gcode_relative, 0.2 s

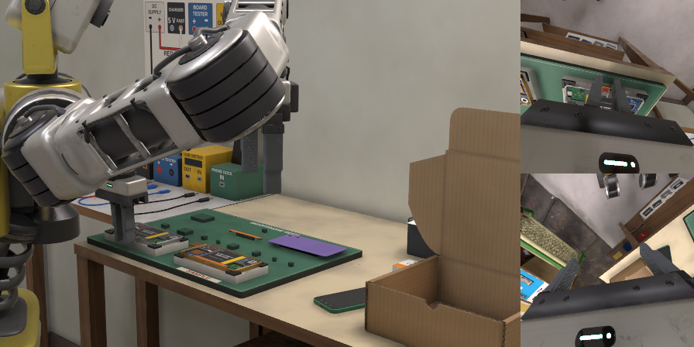R 300 -190 288, 0 0 -100, 0 100 0, 110. L 175 420 40, 5 3 -100, -52 86 0, 18. Base. Camera 50 -1222 521, 23 95 -21, 97 -24 0

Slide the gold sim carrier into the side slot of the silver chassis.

T2 G91 G1 X-4.8 Y-3.0 Z0.1 A0.0 B0.0 C0.0 S14.6
